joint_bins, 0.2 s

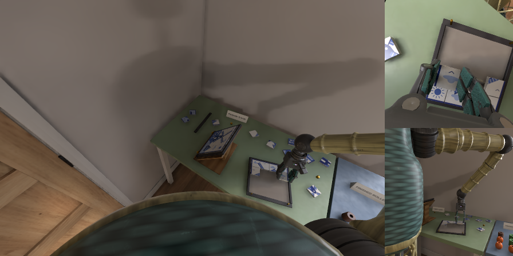R joints 133 77 0 115 92 52 50, 409 -545 63, -23 10 -97, 41 91 -1, 49. Torso joints 820. Camera 126 -11 884, 63 -8 -77, -12 -99 0

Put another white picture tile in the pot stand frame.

128 128 128 129 128 128 129 99 128
